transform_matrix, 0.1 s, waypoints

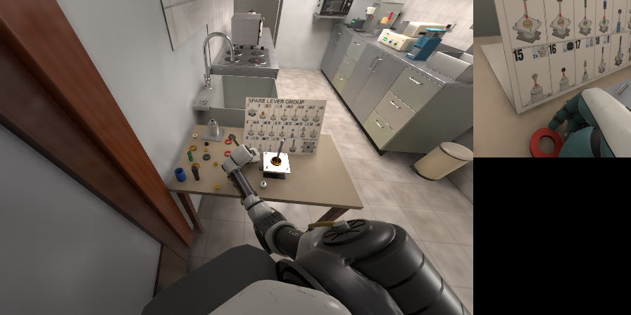R 558 -377 15, 37 4 -93, 12 -99 0, 24, tips 15 19 125, 15 73 126, 6 43 74, -10 40 66, -21 39 60. Base. Head -29 46. Camera 84 -42 672, 58 -33 -75, -48 -88 2
matrix: 0.923 0.117 0.368 0.558 0.108 -0.993 0.044 -0.377 0.370 -0.001 -0.929 0.015; gripper: 0.024; thumb: 0.015 0.019 0.125; index: 0.015 0.073 0.126; middle: 0.006 0.043 0.074; ring: -0.010 0.040 0.066; little: -0.021 0.039 0.060
base: 0.000 0.000 0.000
head: -0.499 0.800

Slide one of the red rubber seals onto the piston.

matrix: 0.925 0.117 0.362 0.557 0.108 -0.993 0.045 -0.377 0.364 -0.003 -0.931 0.014; gripper: 0.020; thumb: 0.015 0.023 0.124; index: 0.015 0.067 0.125; middle: 0.006 0.043 0.073; ring: -0.010 0.040 0.065
head: -0.488 0.802
